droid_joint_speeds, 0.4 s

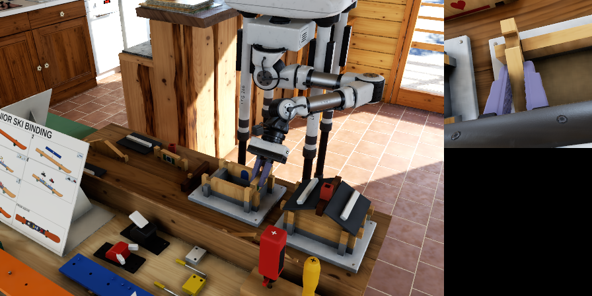R joints -94 92 87 131 111 59 -40, 701 166 72, 64 -3 -77, -6 -100 0, 15. Torso joints 575. Base. Camera 1568 524 750, -75 -41 -52, -48 88 0

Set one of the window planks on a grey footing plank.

[-0.01, -0.01, 0.02, 0.01, 0.03, -0.01, 0.00, 0.75, 0.000, 0.000, 0.000, 0.000]
